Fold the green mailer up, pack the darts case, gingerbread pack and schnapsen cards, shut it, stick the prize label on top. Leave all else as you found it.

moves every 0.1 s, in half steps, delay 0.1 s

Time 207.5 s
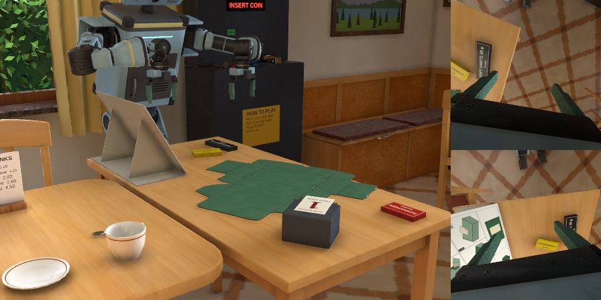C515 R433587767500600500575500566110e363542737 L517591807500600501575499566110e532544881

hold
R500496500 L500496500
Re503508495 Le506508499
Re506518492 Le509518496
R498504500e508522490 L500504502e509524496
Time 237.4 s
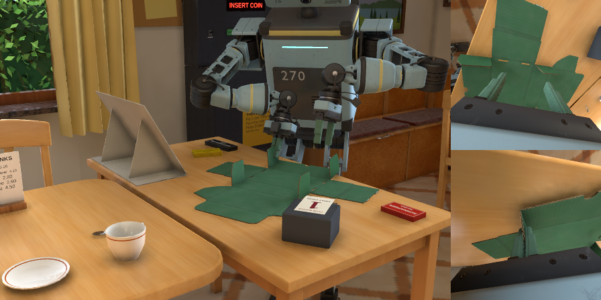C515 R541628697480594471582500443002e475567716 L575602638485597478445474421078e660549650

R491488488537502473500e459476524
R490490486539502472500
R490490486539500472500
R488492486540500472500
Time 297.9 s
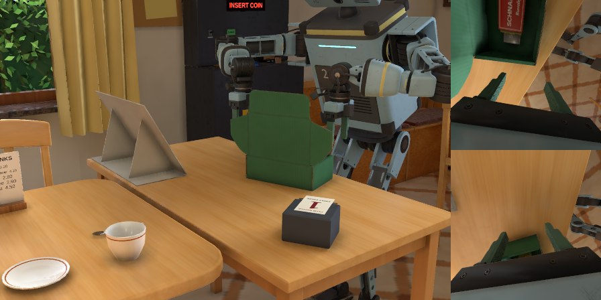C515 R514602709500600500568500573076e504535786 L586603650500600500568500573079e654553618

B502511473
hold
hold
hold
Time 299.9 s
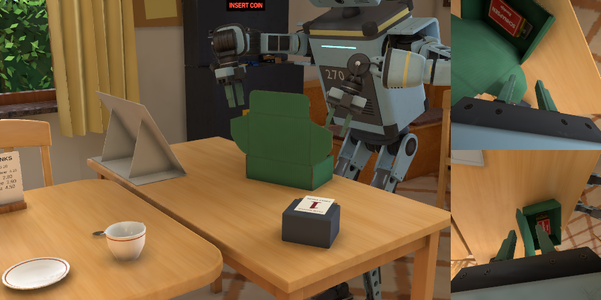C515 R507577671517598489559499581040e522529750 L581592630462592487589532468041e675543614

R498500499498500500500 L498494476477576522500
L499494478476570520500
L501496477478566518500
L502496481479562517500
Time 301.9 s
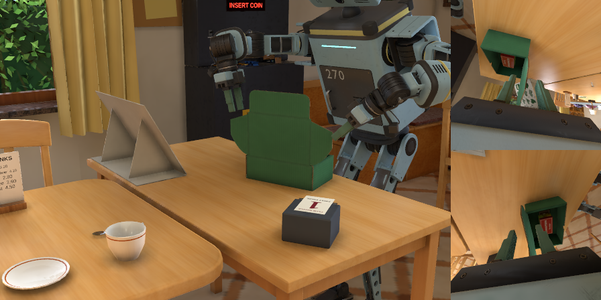C515 R507581668519597487557500582040e524531747 L580592617442571541442500418041e685543616

R508546492 L472534521
R507538494e505512495 L478528518
R503522497 L487516507
hold
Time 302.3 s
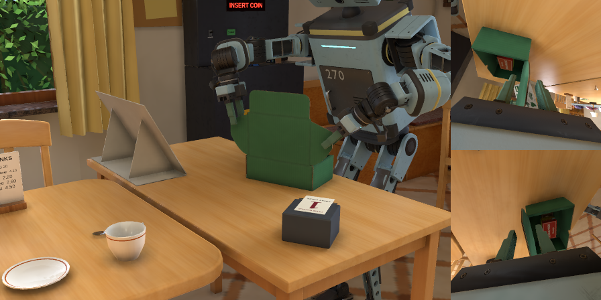C515 R508592666519597487557500582040e526536745 L574599621442571541443500418041e680547615

L500500500
R500500500500500500460 L500500500500500500460
hold
hold
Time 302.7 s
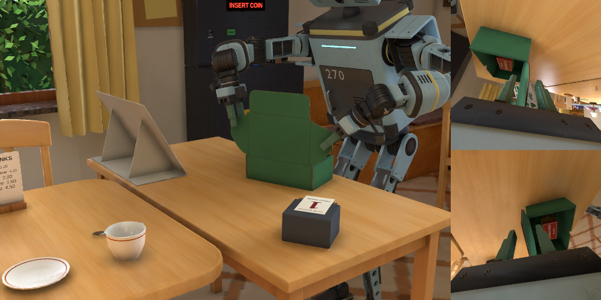C515 R508592666518597487557500582039e526536745 L574600621442571541443500418032e680547615

hold
hold
hold
hold
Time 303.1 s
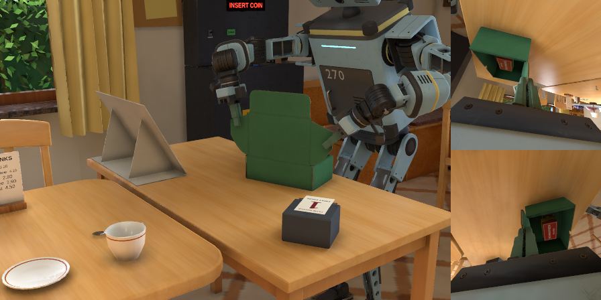C515 R508592666519597487557500582002e526536745 L574600621442571541443500418002e680547615

hold
R506500507497522503500 L506500509497478503500
R512500516495542503500 L513502520493458504500
R515500519494544501500 L512502524493456506500
R512500514494538501500 L509502520497464505500
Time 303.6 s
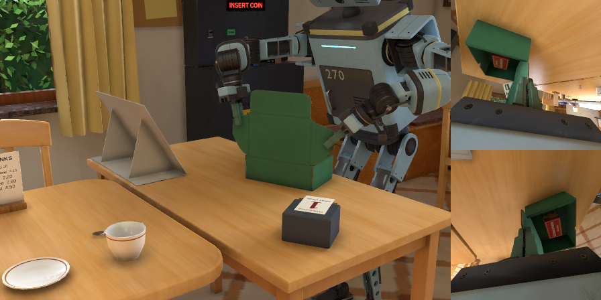C515 R511592669513597480574504567002e519536755 L575600624432570523464496407002e687544617

R511500510494534501500 L506504517497470505500
R511500510494532501500 L506504517497470505500
R511500510496532501500 L507504519497468505500
R510500508496534499500e489490523 L505506519499468504500
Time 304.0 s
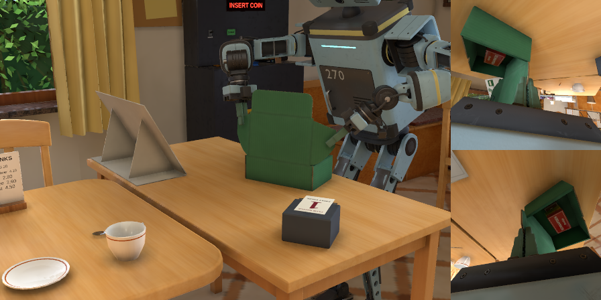C515 R513592671507596474586508550002e515536761 L577600627427568507484492402002e691542618

R512502507494534499500 L502506518499468504500
R512502507494534499500 L500506518499466504500e494528501
R514502509494534499500 L500506516499466506500e489542505
R518504508492542500500e494510518 L499510521498460509500e479564507
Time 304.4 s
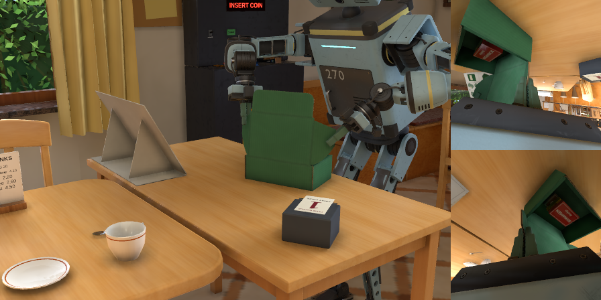C515 R516593673499595468596510526002e513535766 L577600632425565487509490401002e691546619

R523506509489556498500e496540517 L494512526498446511500e455594511
R527508508486566495500e499548513 L491512531499436515500e429620521
R528510506484570494500e503536503 L487514530500432516500e407636539
R527510502482570494500 L482514529501432520500e397636558
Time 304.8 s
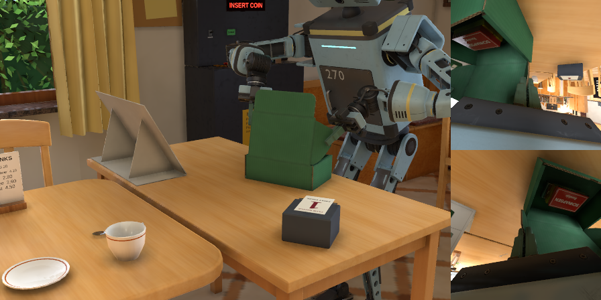C515 R521594674485591462598509483002e512541770 L576602638431556454550491414002e682565621

R527510500480566495500 L481514525499436523500e400616570
R525512500478558495500 L485516522499444521500e414590568
R522514505477542499500 L490518519493458522500e442562557
R516520508473526507500 L496522517487474524500e476544547
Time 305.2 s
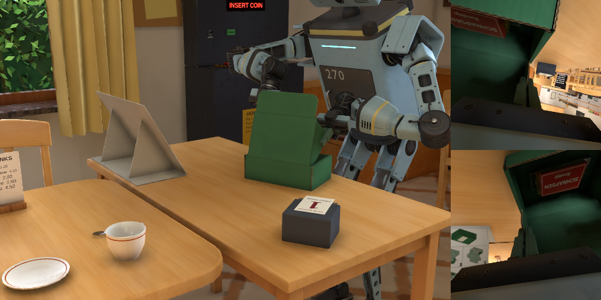C515 R527596675469585457580499441002e513546769 L573604643451544425584500445002e661590635

R512524516473510515500 L503526512480492521500e516534539
R509528518474498521500 L508528508473504517500e535522525
R507528519477492524500 L512530505472508513500
R504524516482490521520 L511526503476508510500
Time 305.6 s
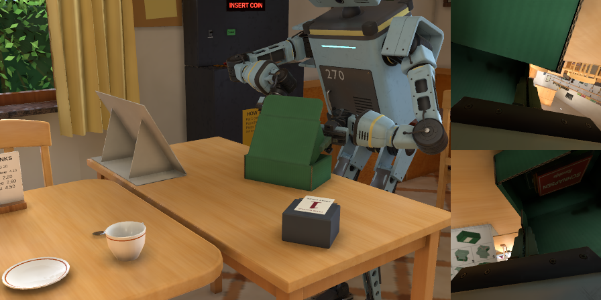C515 R530601678458570442578495438002e513554774 L574608645449521417586503448002e661597643

R502514508493494512500 L507518502489506505500
hold
hold
hold
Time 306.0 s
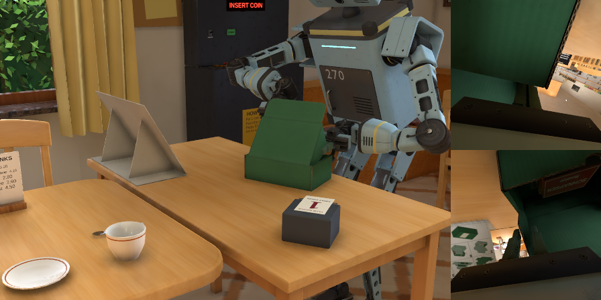C515 R530603680455563436581498441022e513558778 L575610646445511417584502445002e664597643

hold
R504494507
R521472528
R519454543502496501508
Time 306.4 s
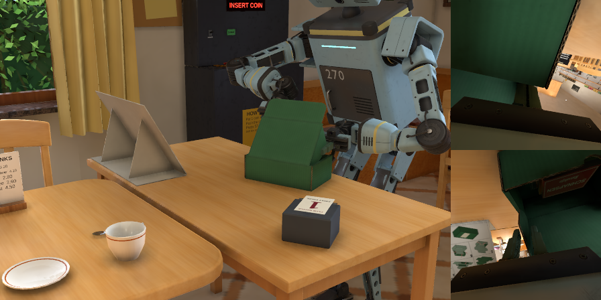C515 R532601682455563437581498441022e513557779 L575610646445511417584502445002e664598643

R474454535511482503500
R431460521524466505540e470418563
R422458509530454505540e474400556
R431452504534448504536
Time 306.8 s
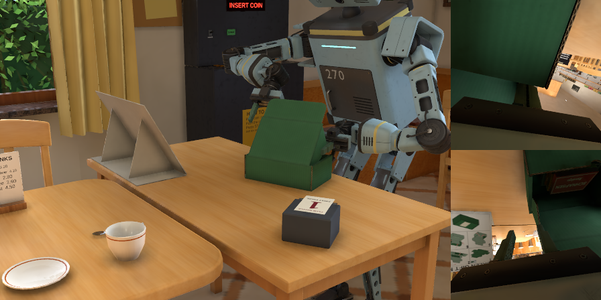C515 R524592688464569438590507456051e508548788 L575610646445511417584502445002e664597643

R462446497536442506500
R497440486541438507500
R522440478545434508500
R535440473547428507500
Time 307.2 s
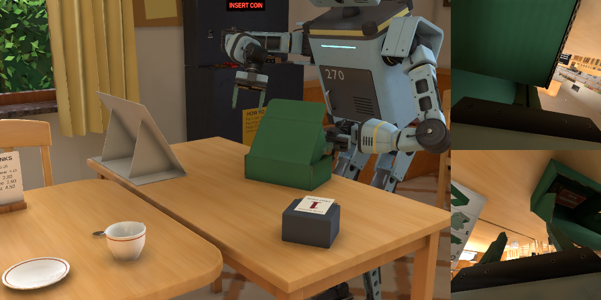C515 R518579685488587452598518509080e508524786 L575610646445511417584502445002e664597643

R544446469547426507500
R560466450545430508500
R578488430541436507500
R584502420534446506500e580494353
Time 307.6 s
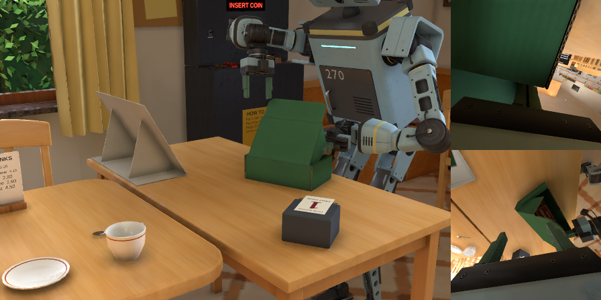C515 R528571677500597477582513556080e513517769 L575610646445511417584502445002e664597643

R578508423528454506500e589500367
R562510440522464505500e583502400
R543508457515476504500
R521502476507488502500
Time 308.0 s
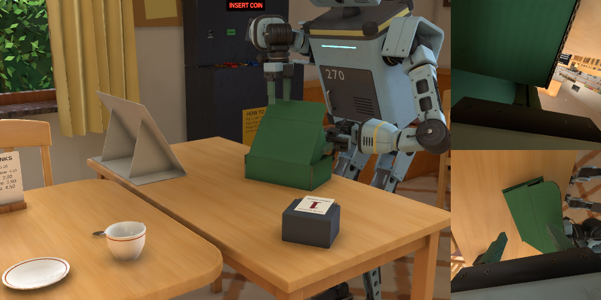C515 R544573661500600499559501581080e535517738 L575610646445511417584502445002e664597643

hold
R498500500500500500500
hold
hold
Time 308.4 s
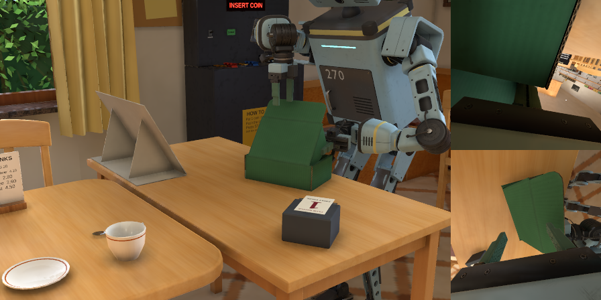C515 R544573660500600500557500582080e536518737 L575610646445511417584502445002e664597643

R504512509
R509522520500498500500
R510526524
R511524522
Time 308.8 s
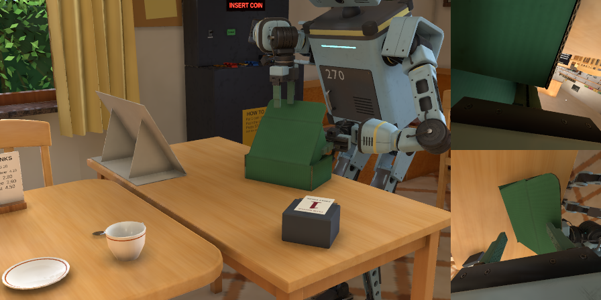C515 R546576664500600500556500583080e533519739 L575610646445511417584502445002e664597643

R512526518
R512532516
R509538512
R506540507
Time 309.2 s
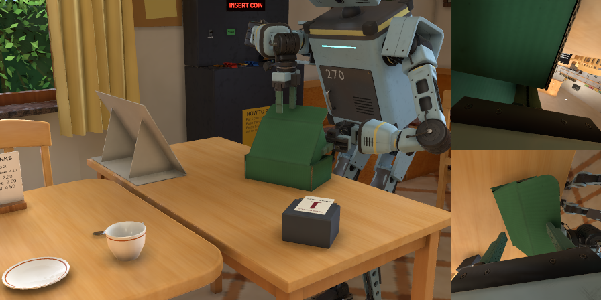C515 R549582668501600501556499583081e530521742 L575611646445510417583502445002e664597643

R502542501
R500544498500500500491
R497550495507500496500e511526485
R496550493512500491483e520528479 L500504500504500499500
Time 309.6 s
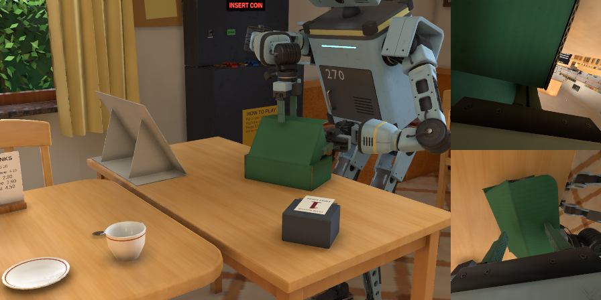C515 R549589669502600503556497583072e530525742 L575611646445510417584501445002e664597643

R493540489497502503500
R490526484476502518482
R490520486466500523500
R491518490468500520500 L500500500506502499520
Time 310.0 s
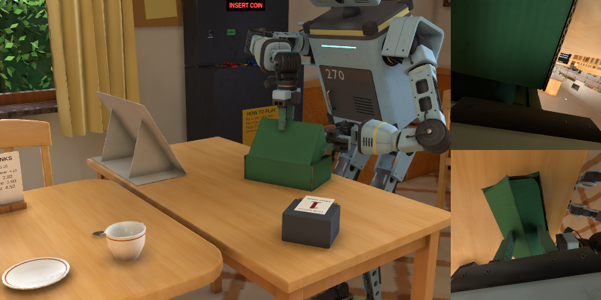C515 R548596666494600492556509582042e529526742 L575611646446510417584501446002e664598644

R494514491480500513497
L500500500
hold
L501500504
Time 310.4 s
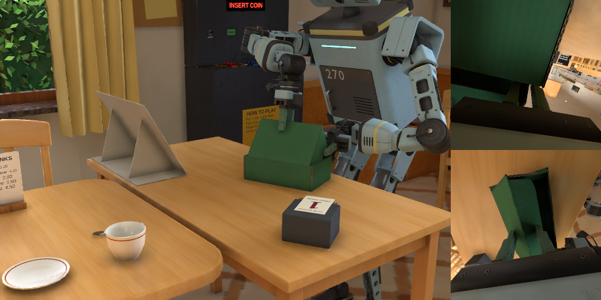C515 R547597665489598484555519581039e527526744 L575611646445512417584502445022e665597643

L516496531
L531492558500498500500e519530543
L532492556e530536555
R498504499498500500503 L529494536499500502500e533524543
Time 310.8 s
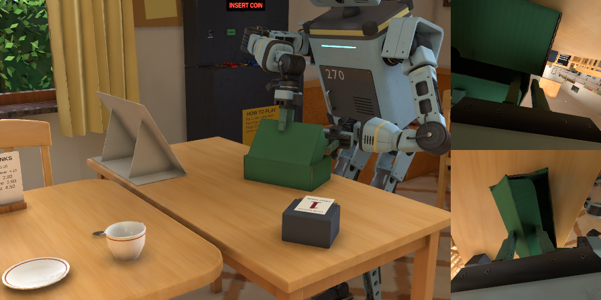C515 R547597665489598484555519581039e527526744 L579610654446513417584502445022e666600648

L536494506487502507500
R498506499499502502500 L546494479479504507500
R500512502492502508497 L552494450497504497500
R504522507481500515500 L553492432521502485500
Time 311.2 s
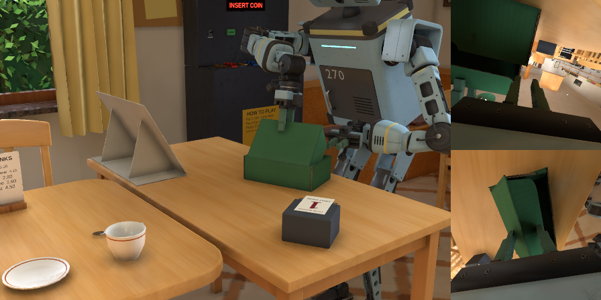C515 R547598666487597481555523580041e526526745 L590608652444506418583500444022e679598647

R508532515472500519500 L536492421530500480500e549426431
R508538517468502522500 L518494422528500481500e531424433
R508542515467502524500 L506496433521500485500
R507542513470500522511 L503498452516500488500
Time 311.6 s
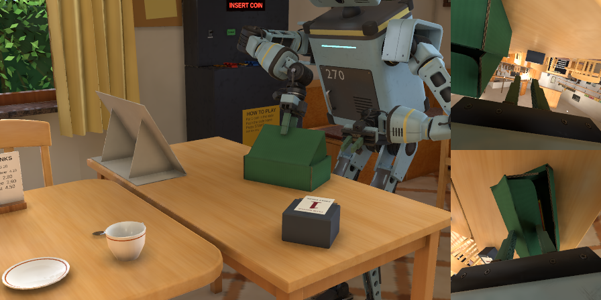C515 R550605669472587460549549572041e524526748 L595607636446530421582500443022e687583634

R510540514498500500500 L500498475509500494500
R511538518528500481518
R510528516537500475500e508502490
R512524516537500473504e509506487
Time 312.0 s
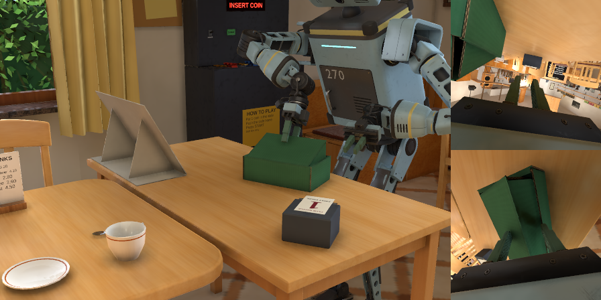C515 R552612673479593469552537577060e524529748 L595606633447534423582500443022e688580632

R511520512537500473500
R509520510535500475500
R506518507530500478500
R503516503524500482500
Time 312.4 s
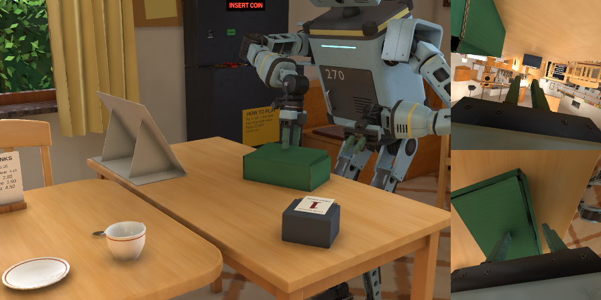C515 R553615675494599491557511582064e526532745 L595606633447534423582500443022e688580632

R502514501514498490500
R502512500505498497500
R502508500
R502500500
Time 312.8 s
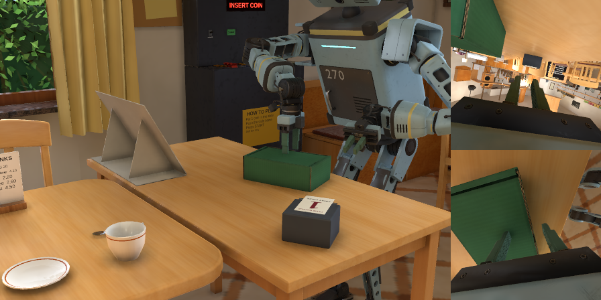C515 R553617675500600500556500583064e528537743 L595606633447534423582500443022e688580632

R502474500
R502450500
R500460500 L500500500
R498486500
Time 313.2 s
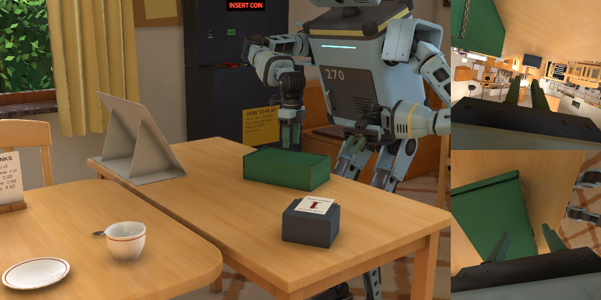C515 R554611675500600500556500583064e527534743 L595606633447534423582500443022e688580632

hold
hold
R489496523e484486518 L486498475490504486508
R475492551e465478543 L470496445480508468500
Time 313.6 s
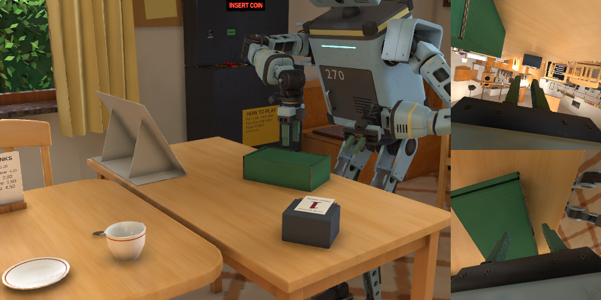C515 R553610677500600500556500583064e526532745 L594607631447534422582495442030e687579632

R460488580e449476570 L455494416470512452500
R450486601e442474592 L444492394463516439500
R445484612e443474606 L439490383459516434500
R443482615e451476613 L438488381457516432500
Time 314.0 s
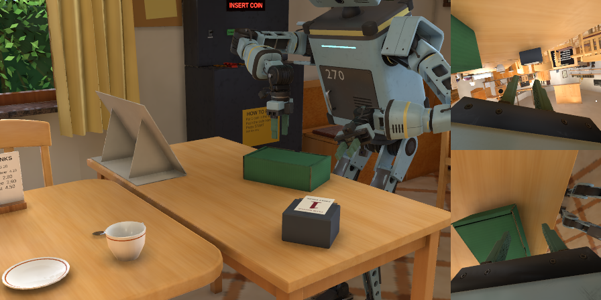C515 R544607694500600500556500583064e517528758 L584605612453535419567455441030e681575626

R443484613e460480617 L436490382456518430500
R446484608e472482614 L436490382456518430500
R456484591 L439488385459518434500
R467490570502500501460 L444490394462516437500
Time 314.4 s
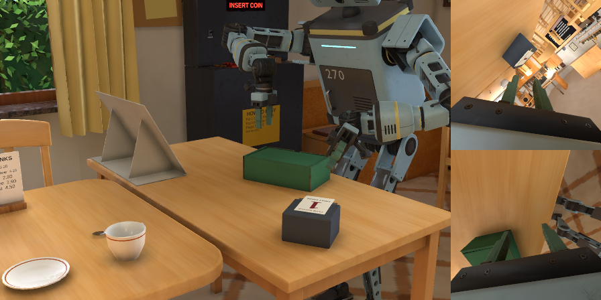C515 R532603720501600499556500583064e507522788 L569602583459530414519410460030e666569621

R482496537502500501460 L453494415469514450500
R493498512500500500460 L467496438477510464500
R498500500500500500460 L484500469487506480500
R500500500500500500472 L494500493
